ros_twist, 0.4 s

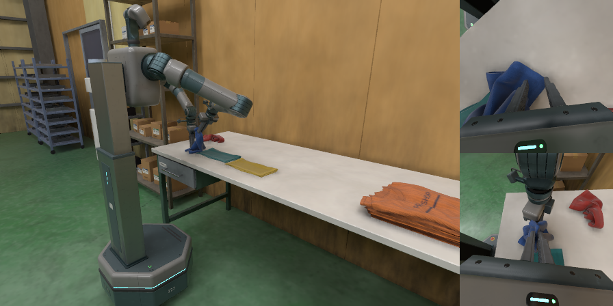R 450 -27 954, 0 67 -74, 99 -12 -11, 9. L 460 86 816, 0 0 -100, 41 91 0, 42. Base. Camera -644 -1474 1356, 66 69 -30, 72 -69 -1

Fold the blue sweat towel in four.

right_twist: {linear: {x: 0.000, y: 0.000, z: 0.000}, angular: {x: 0.00, y: 0.00, z: 0.00}}
right_gripper: {position: 0.005}
left_twist: {linear: {x: -0.007, y: -0.013, z: -0.002}, angular: {x: 0.00, y: 0.01, z: 0.00}}
left_gripper: {position: 0.024}
cmd_vel: {linear: {x: 0.000, y: 0.000}, angular: {z: 0.000}}
